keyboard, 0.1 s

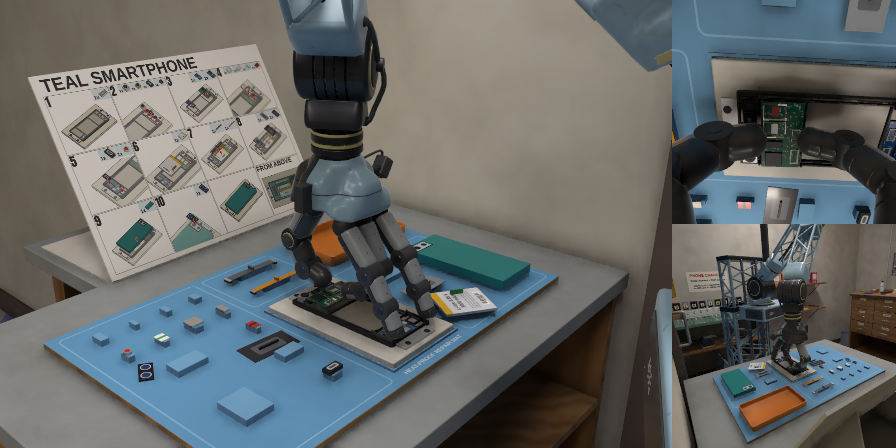R 1 410 819, 0 100 1, 74 1 -67, 22, tips 0 -25 158, 30 112 167, 0 20 161, -30 111 167. Camera 1308, 0 37 93, 100 0 0

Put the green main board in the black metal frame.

> x15
